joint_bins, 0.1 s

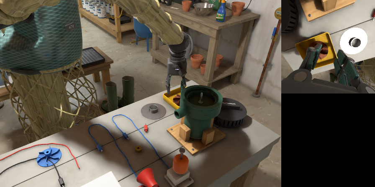R joints 110 8 48 100 -73 -50 -35, 681 95 95, 1 0 -100, -92 -39 -1, 50. Torso joints 701. Camera 955 -754 688, -39 72 -57, 89 46 -3

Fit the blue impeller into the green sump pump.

132 134 124 139 124 131 131 118 128
